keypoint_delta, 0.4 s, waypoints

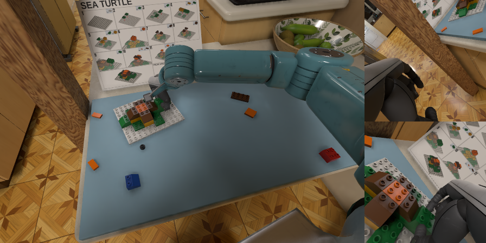R -72 422 408, 1 100 -1, -52 1 85, 16, tips 17 25 106, 17 68 108, 7 45 63. L -471 336 46, 0 100 0, -2 0 -100, 26, tips 16 -18 106, 16 -76 108, 6 -44 74. Base. Head -24 52. Camera 471, 0 79 62, 100 0 0

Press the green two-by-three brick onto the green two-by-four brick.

R501515499496500509512500482t502517493i503482492m500500499 L500500501500501496500501505t500500500i500500500m500500500 B500500500
